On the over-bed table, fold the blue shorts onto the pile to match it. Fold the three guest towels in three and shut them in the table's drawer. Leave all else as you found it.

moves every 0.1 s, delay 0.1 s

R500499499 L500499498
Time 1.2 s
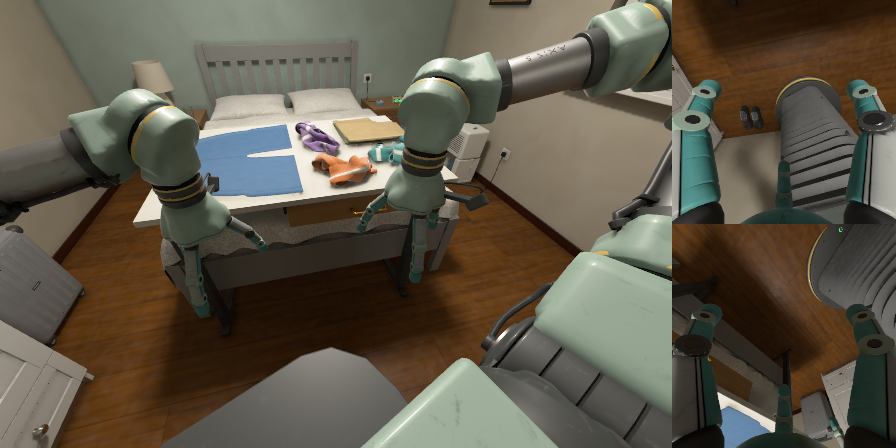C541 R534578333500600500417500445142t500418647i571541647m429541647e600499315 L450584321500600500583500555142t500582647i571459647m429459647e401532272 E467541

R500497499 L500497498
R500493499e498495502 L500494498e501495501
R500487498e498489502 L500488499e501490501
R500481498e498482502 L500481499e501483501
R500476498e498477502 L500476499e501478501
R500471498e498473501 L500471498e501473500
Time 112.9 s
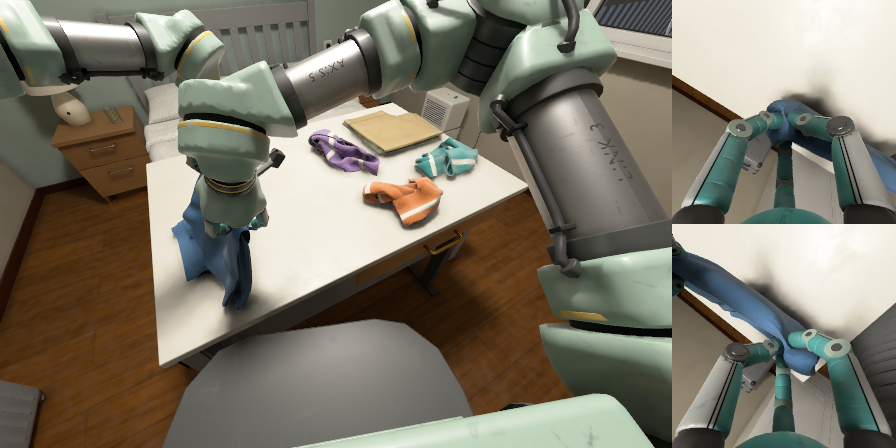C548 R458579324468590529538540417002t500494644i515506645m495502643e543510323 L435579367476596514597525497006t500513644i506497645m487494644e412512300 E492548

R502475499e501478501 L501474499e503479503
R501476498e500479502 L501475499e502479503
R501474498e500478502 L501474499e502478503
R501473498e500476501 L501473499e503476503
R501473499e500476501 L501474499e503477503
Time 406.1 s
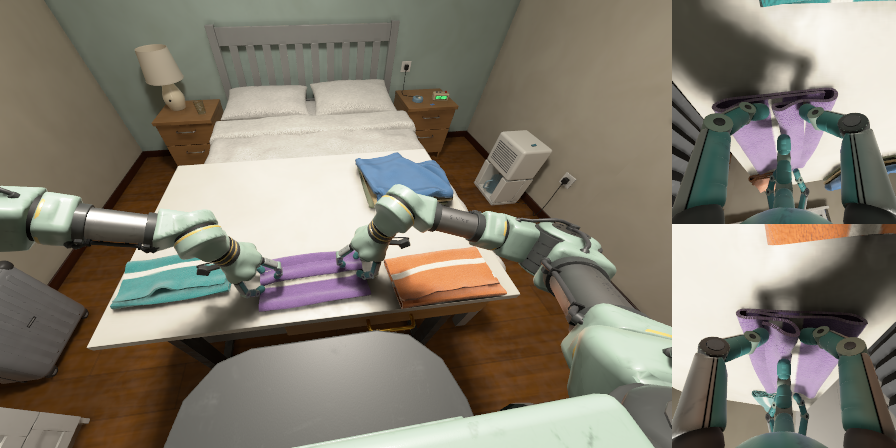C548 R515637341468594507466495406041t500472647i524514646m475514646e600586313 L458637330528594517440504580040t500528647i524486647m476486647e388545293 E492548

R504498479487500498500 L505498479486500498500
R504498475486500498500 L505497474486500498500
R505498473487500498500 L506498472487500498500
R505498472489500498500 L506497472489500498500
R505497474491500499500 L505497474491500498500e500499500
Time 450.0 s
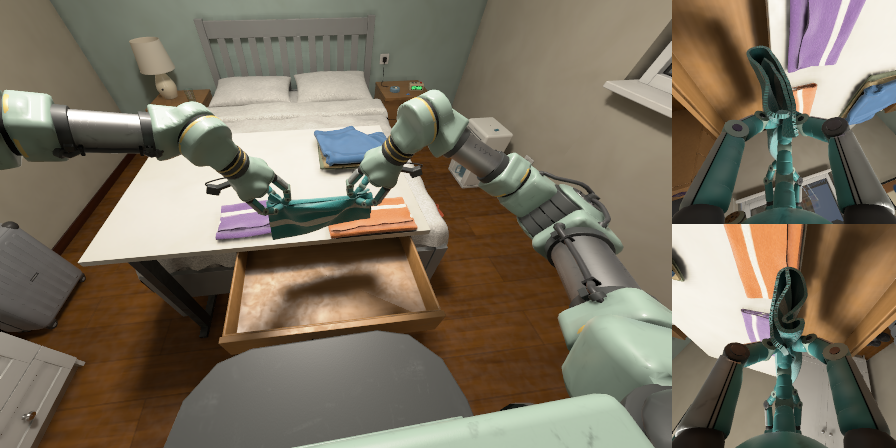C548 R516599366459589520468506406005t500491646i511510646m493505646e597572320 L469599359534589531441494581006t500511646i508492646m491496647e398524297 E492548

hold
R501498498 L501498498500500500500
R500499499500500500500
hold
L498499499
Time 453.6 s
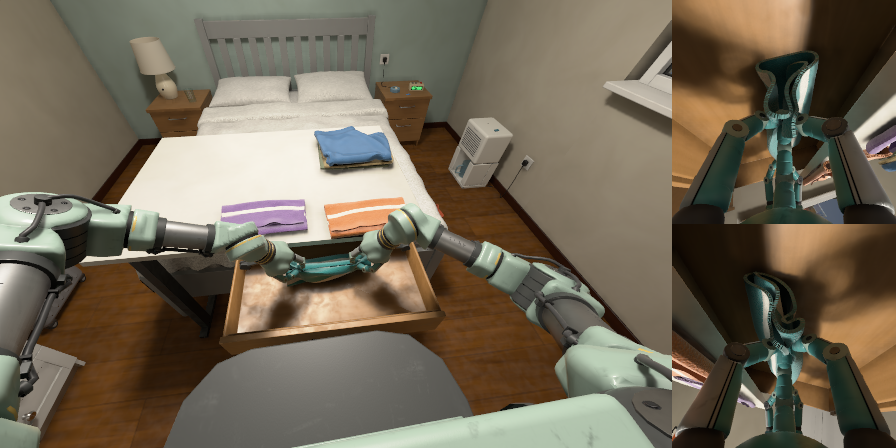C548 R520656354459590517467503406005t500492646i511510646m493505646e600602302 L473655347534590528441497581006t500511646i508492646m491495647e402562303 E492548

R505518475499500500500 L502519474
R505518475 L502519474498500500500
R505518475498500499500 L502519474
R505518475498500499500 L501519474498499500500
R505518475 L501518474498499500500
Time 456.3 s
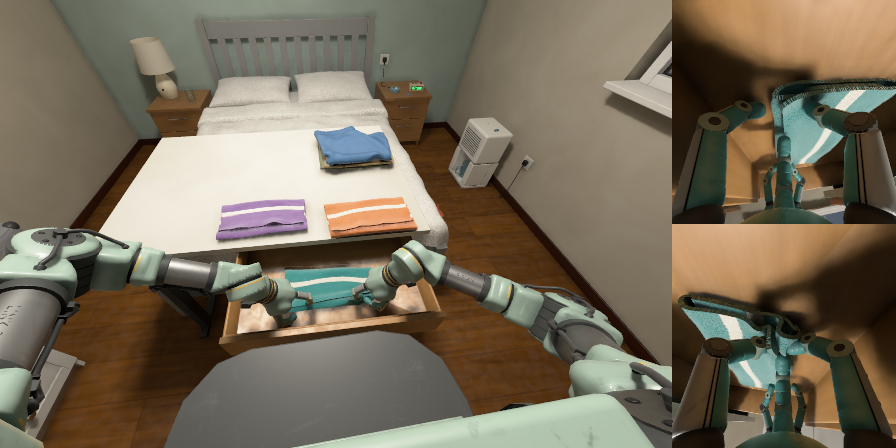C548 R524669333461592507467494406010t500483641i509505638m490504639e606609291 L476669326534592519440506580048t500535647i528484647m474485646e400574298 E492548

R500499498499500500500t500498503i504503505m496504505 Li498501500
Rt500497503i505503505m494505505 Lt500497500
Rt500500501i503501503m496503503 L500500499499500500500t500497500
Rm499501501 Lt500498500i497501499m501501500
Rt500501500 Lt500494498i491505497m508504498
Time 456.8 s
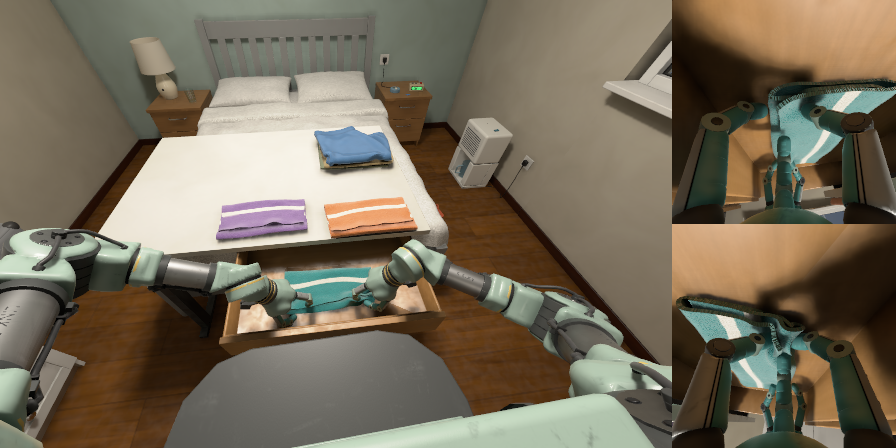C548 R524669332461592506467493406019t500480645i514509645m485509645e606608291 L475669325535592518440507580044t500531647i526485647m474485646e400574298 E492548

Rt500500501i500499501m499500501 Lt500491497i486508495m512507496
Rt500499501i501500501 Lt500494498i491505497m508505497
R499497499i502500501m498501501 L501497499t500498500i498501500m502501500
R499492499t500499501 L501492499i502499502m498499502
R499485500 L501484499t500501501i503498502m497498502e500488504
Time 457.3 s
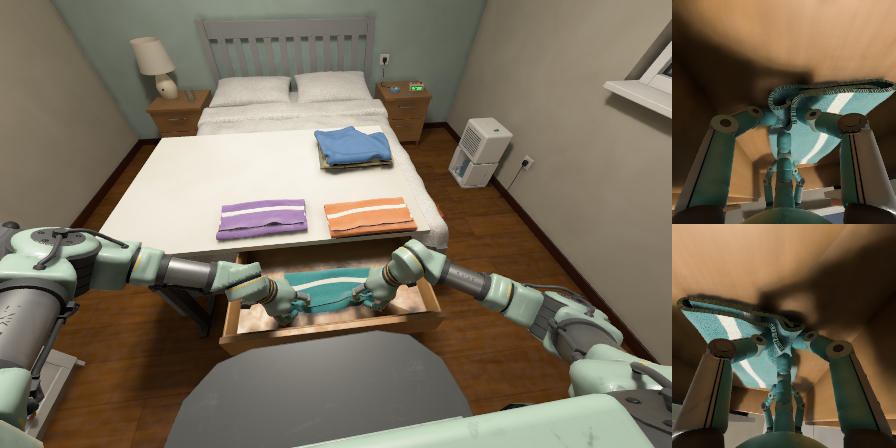C548 R524669332461592506467493406021t500480645i515509646m484509646e606608291 L476668325535592518440507580025t500524645i516491644m483490644e400574298 E492548

R499475500501500500500t500499501 L501475500501500500500e497481504
R499468501 L501469501i502499501m498499501e497476505
R499465502 L500466501501501500500t500501501
R498465503501500500500 L499466502t500505501i508496501m493496501
R496466504501500500500i503502501m498501501 L496466503501501500500
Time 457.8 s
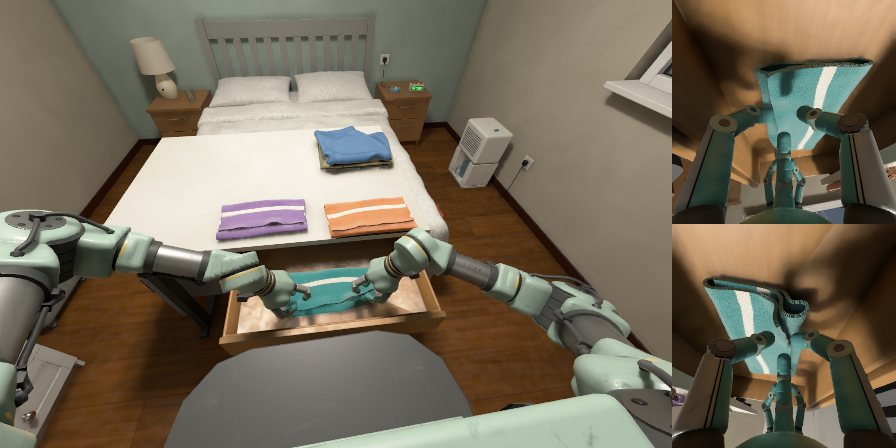C548 R523657333461592507467494406022t500479647i516509646m484509646e607604294 L476657326535592518441506580031t500526646i519489646m480489646e398566300 E492548

R494466505t500491500i510506501m490505501 L495467505501500500500m495497501
R492467508501500500500 L493467507502500500500e493472499
R490468510502500500500m493504500 L491468510i501499500
R488469512 L488468512
R488470512 L487470513501500500500
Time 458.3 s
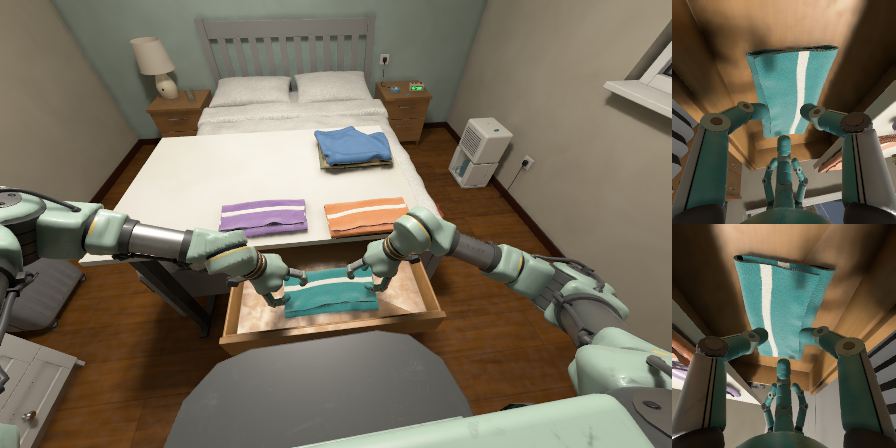C548 R520643337461592509467496406042t500471647i525514647m475514647e606599300 L473643329535592520441505581043t500530646i526485646m474485647e395555299 E492548

R489475511501500500500 L488475511
R492481508 L491482508501500500500
R495490504 L495490504501500500500
R498495501
hold
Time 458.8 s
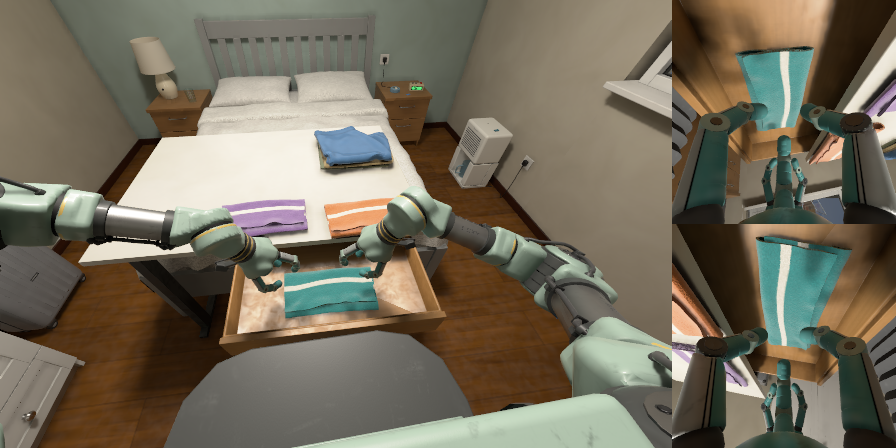C548 R517635341461592510467497406043t500470647i525515647m474515647e603595306 L469635333535591521441504581044t500530646i526485646m474485647e392547297 E492548

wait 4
L499499499
hold
L499500499
hold
hold
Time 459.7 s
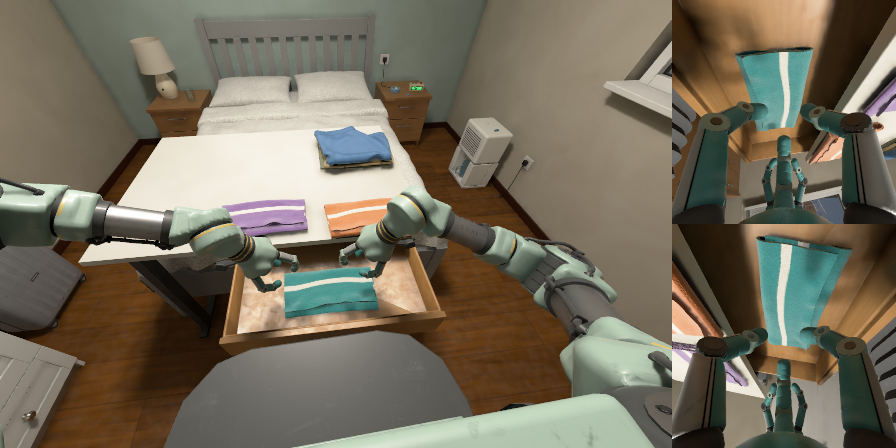C548 R517635341461592510467497406043t500470647i525515647m474515647e602594306 L469635334535591522441503581044t500530646i526485646m474485647e392547296 E492548

hold
R494495504t500499500i502501500m499501500 L494494504t500502500i501499500m498499500
R487490510t500492500i507504500m493504500 L486489510t500508500i506496500m493496500e496488496
R476484518501500501500 L475483518e493482493
R468481523 L467481523501500500500i505497500
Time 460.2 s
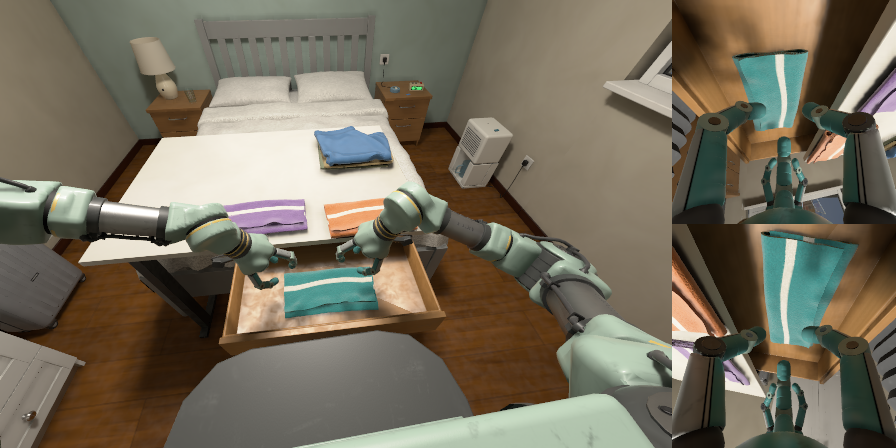C548 R514633343461592510467497406051t500466647i529517647m471517647e600594308 L466633336535591522441503581052t500534647i529483646m471483647e391545296 E492548

R463480527 L463480527m498499500
R461483527501499500500 L462483527501500501500
R460488527502499500500 L463488527501500501500
R460491526 L464491526
R460495526 L465495526501500500500
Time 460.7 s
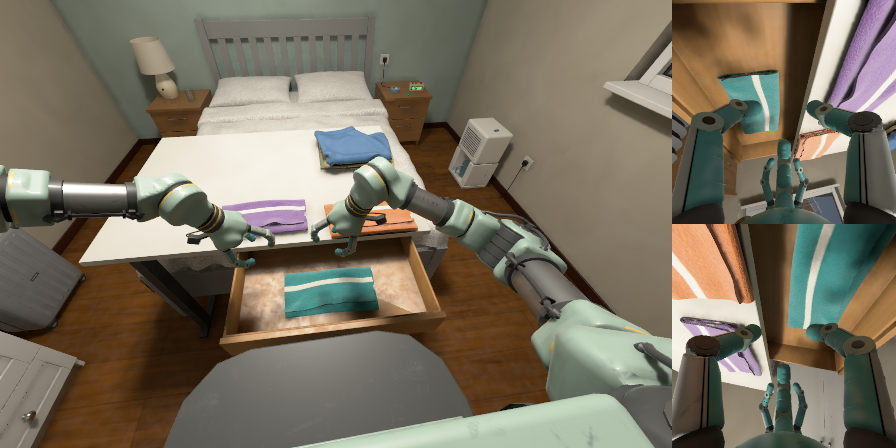C548 R498627355461591511468498405059t500462647i532519647m468519647e585590318 L450627348534591523441502581059t500538646i532481646m467481647e386540290 E492548

R460497525 L465497525
R459500525501501501500 L466500525501500500500
R459501524 L467502525
R458504524502500501500 L467504524
R459505523e451489507 L469506523501500501500
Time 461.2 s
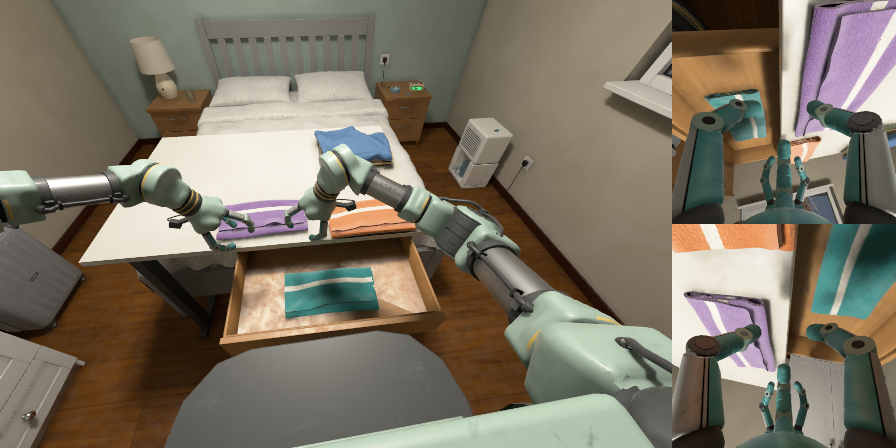C548 R480627366460591512467498405059t500462647i532519647m467519647e566587324 L435627359535591523441502581059t500538646i532481646m467481647e384543288 E492548

R465506519502500500500e456489505 L474506519
R473505514 L481506514
R485503507 L490503507
hold
L501498500
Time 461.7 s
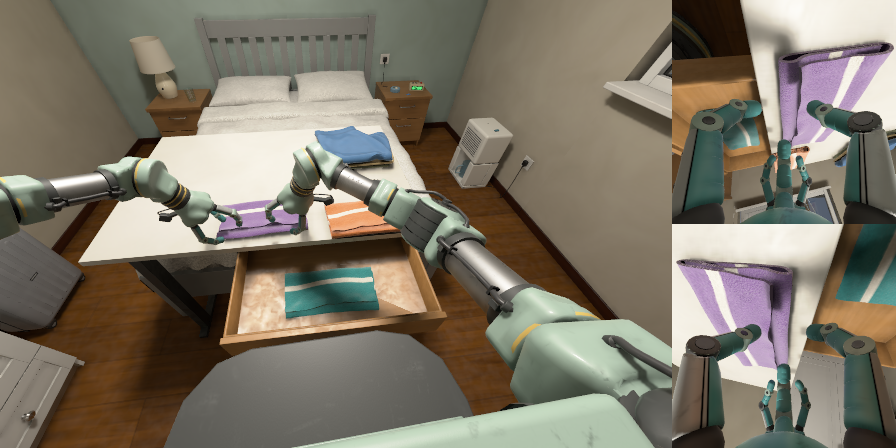C548 R467630373460591513468499405059t500462647i532519647m467519647e549583325 L425630366534591524441501581059t500538646i532481646m467481647e385548289 E492548

R502498499 L502498499501499500500
hold
hold
hold
hold
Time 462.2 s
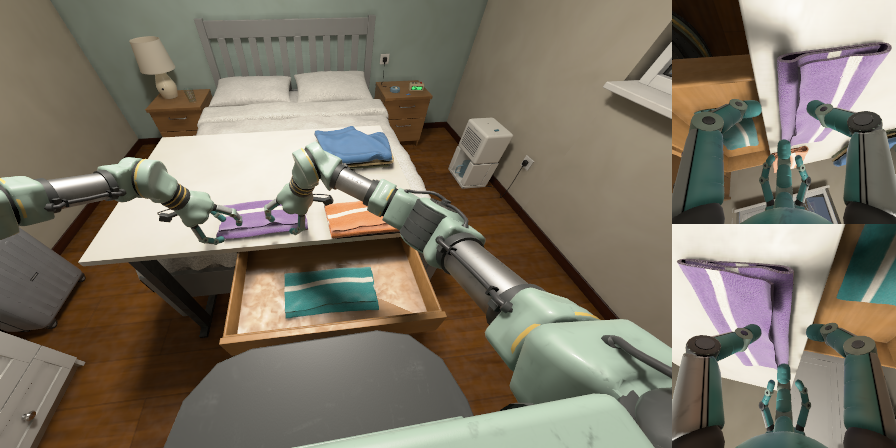C548 R466630373460591514467500405059t500462647i532519647m467519647e548583326 L425630366534591525441500580059t500538646i532481646m467481647e385548289 E492548

hold
R502498499 L502498499
R503498499 L502497499
hold
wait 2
R501504504 L502505504
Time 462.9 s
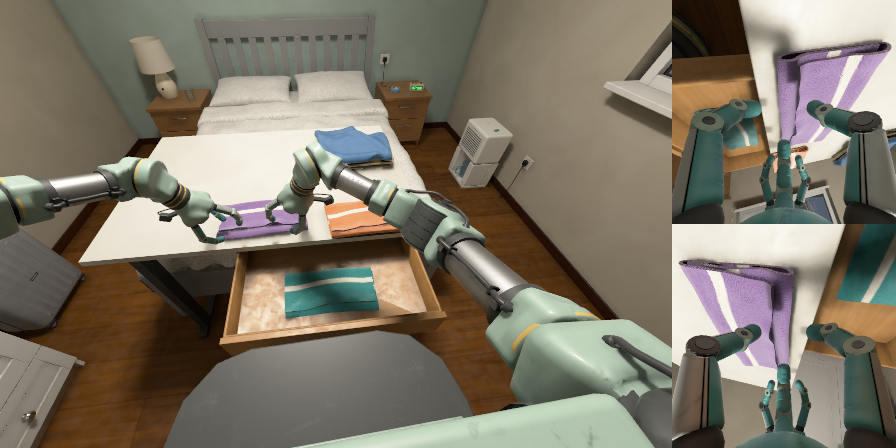C548 R467630373460591514467500405059t500462647i532519647m467519647e549583326 L425629366534591525441500580059t500538646i532481646m467481647e385548289 E492548

R501510510 L503511510
R501515515 L503516515500501501500
R502516516 L503516515
R501511510 L502510510
hold
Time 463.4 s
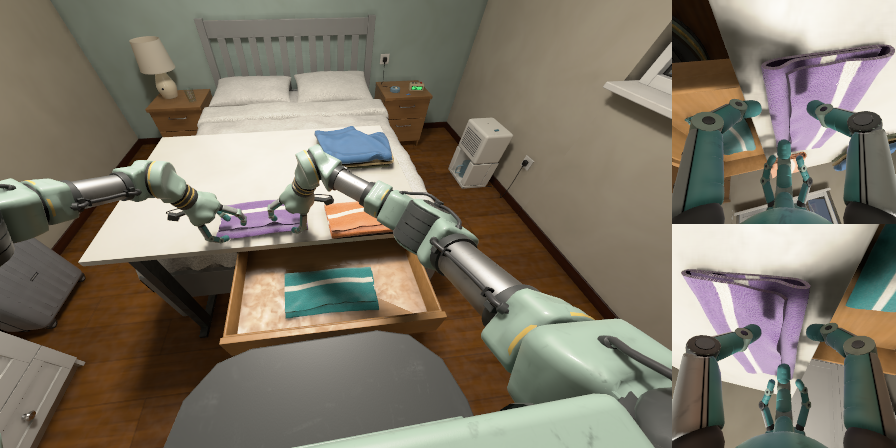C548 R467635379460591513468499405059t500462647i532519647m467519647e545584325 L426635371534591524441500581059t500538646i532481646m467481647e389552293 E492548

R501499499
L501498498
hold
hold
R502502499 L501502499
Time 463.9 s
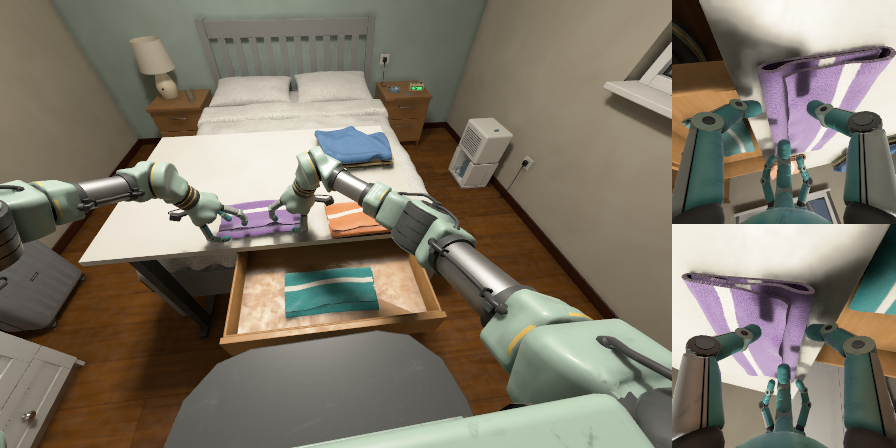C548 R467636379460591514467500405059t500462647i532519647m467519647e544584325 L426636372534591525441500581059t500538646i532481646m467481647e390554294 E492548

R502505499 L501505499500499499500
R502508498 L501508499
R501509498 L501508499
R501509498 L501508499
R501508499 L501508498
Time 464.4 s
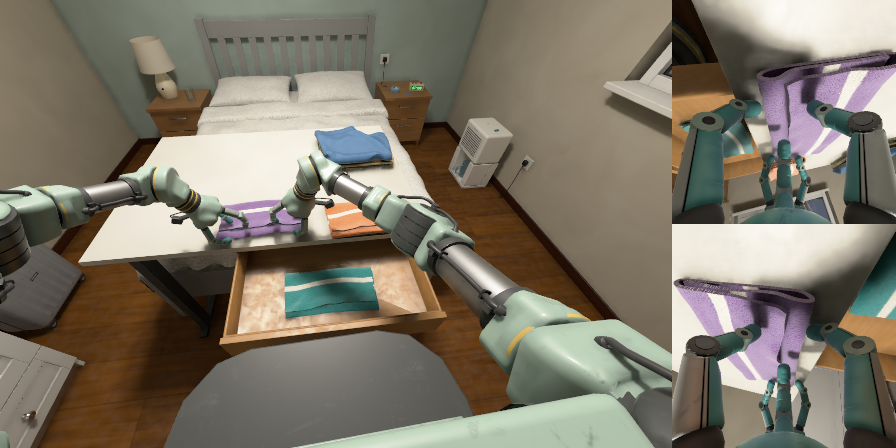C548 R467639379460591513467500405059t500462647i532519647m467519647e544585324 L426639372535591525441501580059t500538646i532481646m467481647e391556294 E492548

R502505499 L501505498
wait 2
Ri502501500 Li502500501
Ri503501501
Rt500504500i498498501m504498500 Lt500496500i498502501m504502500
R502500500t500505500i497498501 L501501500t500495500i497502501m505503500
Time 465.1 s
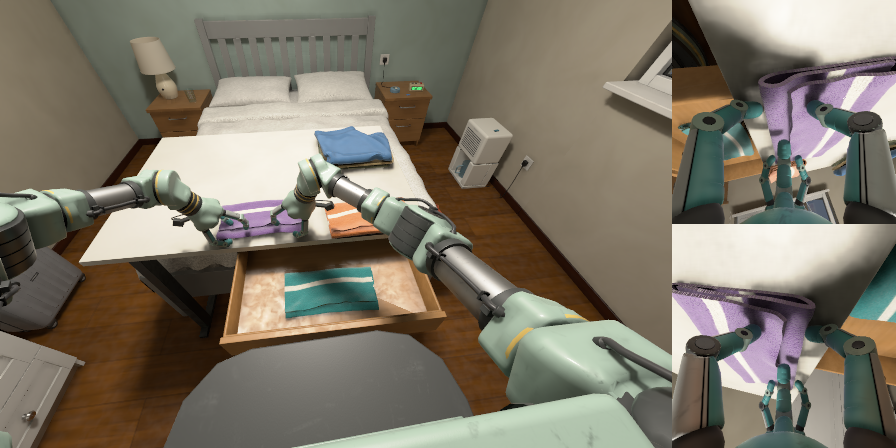C548 R467641380460591513468500405058t500462647i530518646m467519647e543586324 L425641373534591525441501580058t500538646i531482646m467481647e391558295 E492548

R502501501t500505500m504498500 L500501501
R502501502t500505500i496497500m504498500 L500501502t500495500i497503500m505503500
R502500503t500505500i497497500m504498500 L499500502t500495500i497503500m505503500
R503500503t500505500i497497500m504498500 L499500502t500495500i497503500m505503500
R503499502t500505500i497497500m504498500 L499500501t500495500i497503501m505503500
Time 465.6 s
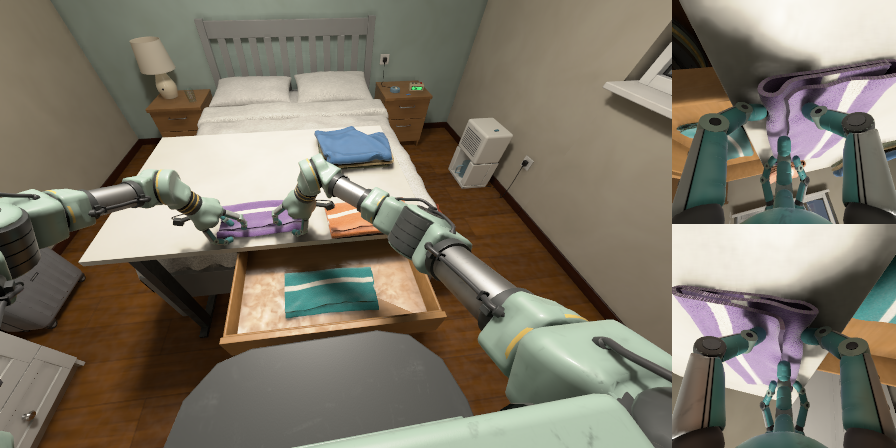C548 R467641380460591513467500405045t500469647i525516646m473516647e543586324 L425641373534591525441501580044t500531647i525484646m474485647e392558295 E492548

R503499502t500505500i497497500m504497500 L499500501t500495500i497502501m505503500
R503499502t500505500i497497500m504497500 L499500501t500495500i497503500m505503499
R503500502t500505500i497498500m504497500 L499500501t500495500i496503500m505503500
R503500502t500505500i496498500m504498500 L499500501t500495500i496503500m505503500
R503500502t500505500i496498500m504498500 L499499501t500495500i496503500m504502500
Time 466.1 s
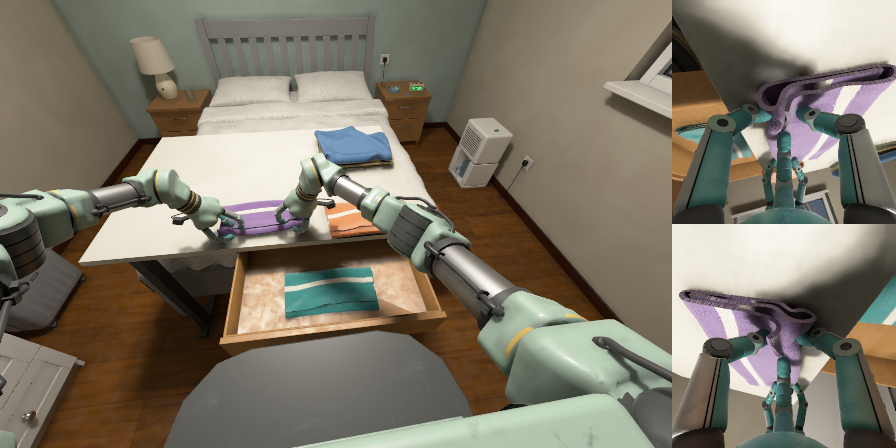C548 R468641382460591514467500405033t500476647i521512646m479512647e542585324 L424642375534591525441500580030t500524647i520488646m481489646e393559296 E492548

R503499502t500505500i496497500m505498500 L499499501t500495500i496503500m505503500
R502500502t500505500i496497500m505497500 L499500501t500495500i496503500m505503500
R503500502t500506500i496496500m505497500 L499500502t500495500i495503500m505503500
R503501502t500506499i495496499m505497499 L499500502t500494500i495504500m506503499
R503501502t500507499i495495499m506496499 L499501501t500494500i495504500m507504499
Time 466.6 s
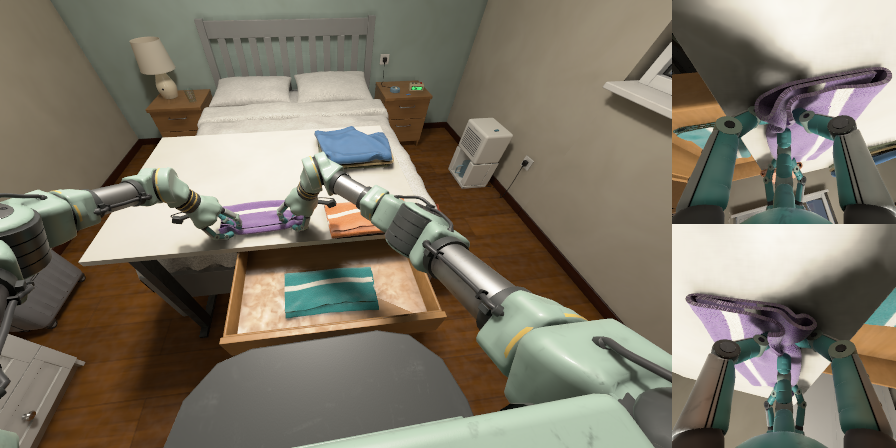C548 R468642384460591514468500405023t500482647i517512648m483510648e541584324 L423642376535590525441500580019t500518647i515490647m485492648e393560297 E492548

Rt500507499i494494499m506496499 L499501500t500494500i494505499m507504499
Rt500501499i499496499m506496499 Lt500493499i493506498m508504498
Rm507496498 Lt500498499i492507498m504502498
Rt500504499i496494498m505497498 Lt500491496i489509494m513507493
Rt500515494i483486491m517490490 Lt500481489i476516483m526515482
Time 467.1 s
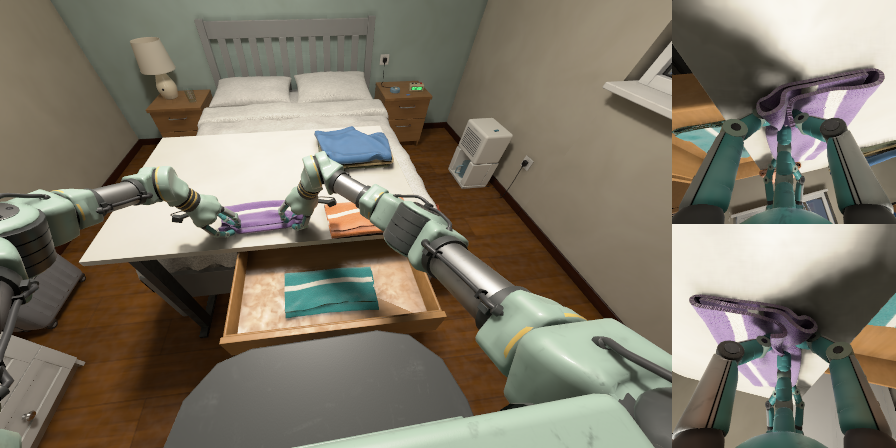C548 R468642384460590514468500405019t500484647i516513648m486508648e540584324 L422641377535590525441500581012t500513648i512490649m487493649e394560297 E492548

Rt500525487i471479480m529483479 Lt500471482i466522470m537520470
Rt500530480i466476470m535480469 Lt500471480i465523467m537520467
Rt500527482i471477473 Lt500472481
Rm532481471
R504500499 Li466522469m535518468
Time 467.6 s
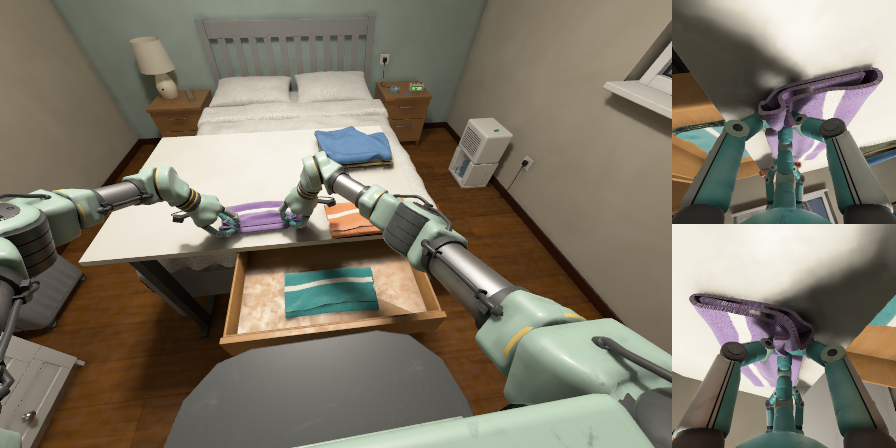C548 R468642384459590514468500405006t500490645i506510645m491506646e540584324 L423642377535590525441501581005t500510646i509492647m491497647e394560297 E492548

R504498499 L499498498
R504494500 L499495498
R504489500 L499489499
R503484501 L499484500
R503481500 L499480500
R502480500 L499480500
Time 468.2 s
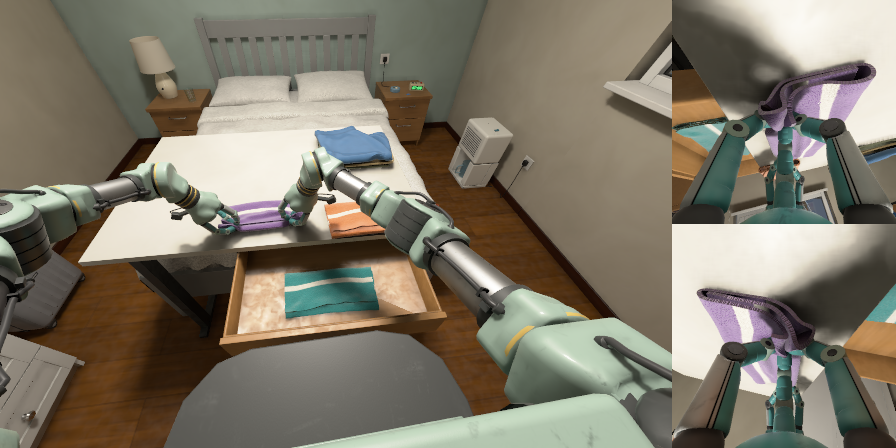C548 R468638384460591513468500405005t500490645i506510645m491506646e541583324 L423638377535590525441501581005t500510646i509492647m491497647e394558297 E492548

R502482500 L499483499
R503487500 L500486500
R503492500 L500491499
R503495499
hold
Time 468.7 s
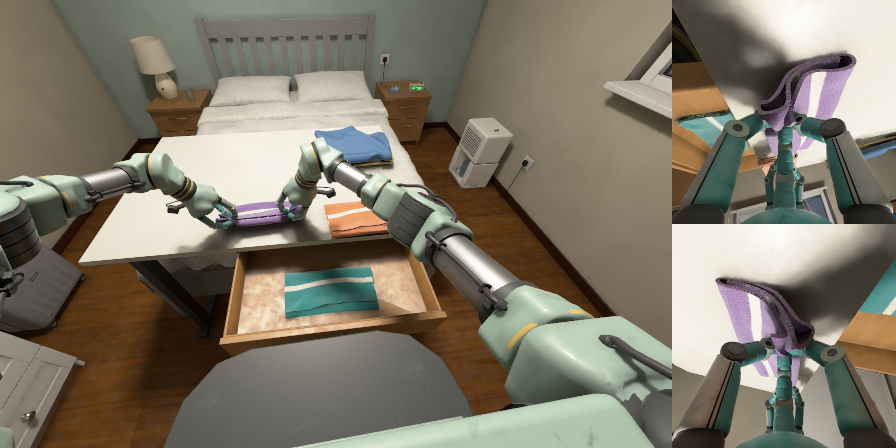C548 R468633385460591513468500405005t500490645i506510645m491506646e542580326 L423633377535590525441501581005t500510646i509492647m491497647e393555297 E492548

Rm531481472 L499497499
hold
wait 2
R503492500 L500491499
R503484500 L500483499
R503474500 L499473499501500501500
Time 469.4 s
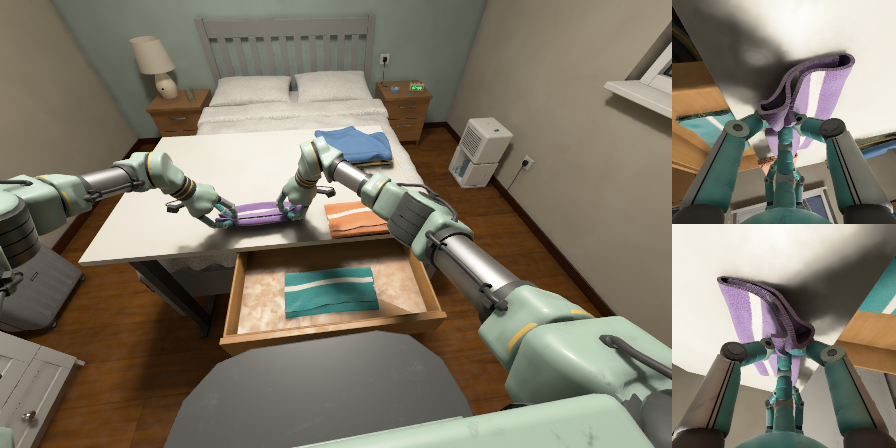C548 R468632385460591513468500405005t500490645i506510645m491506646e542579326 L423632377535590525441501581005t500510646i509492647m491497647e393554297 E492548

R503468499 L499467499
R503465500 L499464498
R504465500500501499500 L500464498
R505468500 L500467498500500501500
R506470499 L501470498
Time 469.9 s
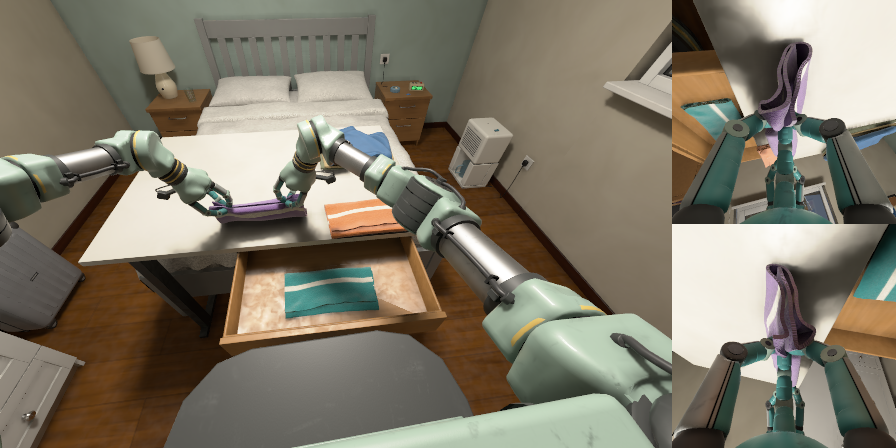C548 R468619385460591514467500405005t500490645i506510645m491506646e543573328 L423619377535590525441500581005t500510646i509492647m491497647e391547295 E492548

R510472496501500500500 L504471495501500501500
R515473492 L509471492e499481498
R522473488502500500500 L516472487502499501500
R526474484e530498502 L521474484
R530477482502501500500 L524478482
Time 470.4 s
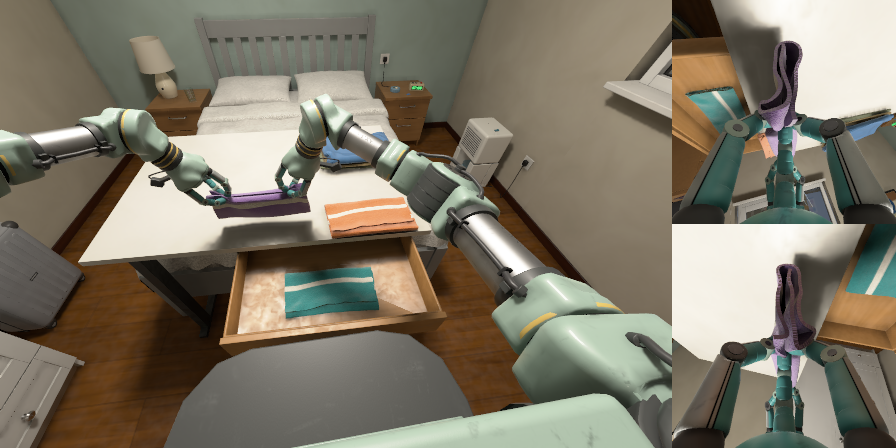C548 R473608382460590515468501405005t500490645i506510644m491506646e550568330 L428608375534590526441499581005t500510646i509492647m491497647e390538293 E492548

R531482481 L526482481501500501500
R532488481 L526488482
R531493482 L525492483501500501500
R532496483500500500500 L526496483
R533498484 L527498483
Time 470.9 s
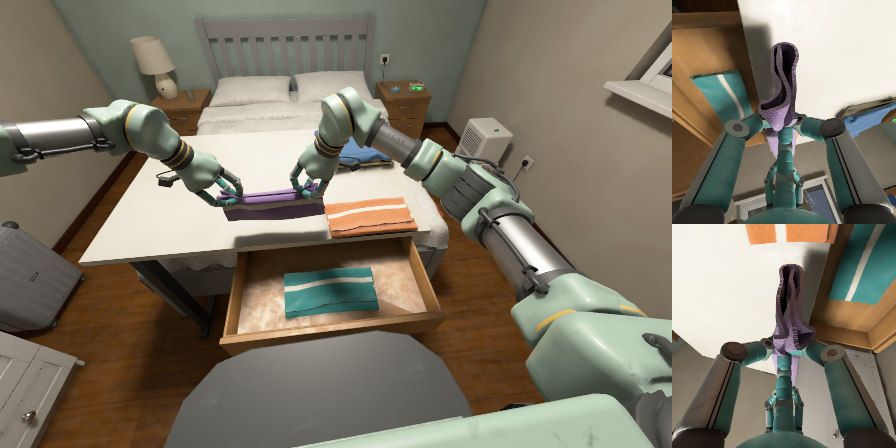C548 R484602375460590517467503406005t500490645i506510644m491506646e565569330 L439602368533590528441497581005t500510646i509492647m491497647e388531291 E492548

R535500483 L529499482
R535500483 L530500482
R536500483 L531501482
R536501484 L531501483
R535502484 L530502483
